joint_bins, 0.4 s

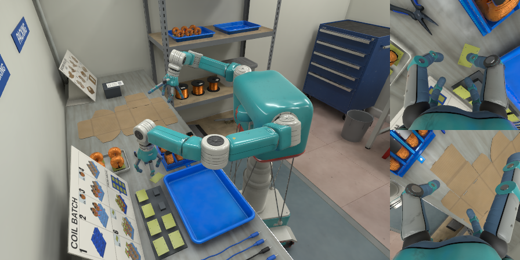R joints 89 61 -51 108 -93 95 -39, 502 -195 1007, 36 10 -93, 27 -96 0, 75, tips 0 -44 123, 96 0 108, 0 44 123, -96 0 108. L joints 92 39 -75 62 -85 84 -121, 610 174 861, 6 -8 -99, -95 -31 -4, 60, tips 0 36 123, 36 0 123, 0 -37 123, -37 0 123. Torso joints 322. Base. Camera 510 957 1604, -11 -81 -58, -99 15 -2

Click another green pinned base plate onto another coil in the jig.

128 128 128 128 128 128 128 153 128 128 128 128 128 128 128 128 128 128 128 128 130 130 125 136 129 139 103 121 128 128 128 128 128 128 128 128 128 128 128 128 128 128 128 128
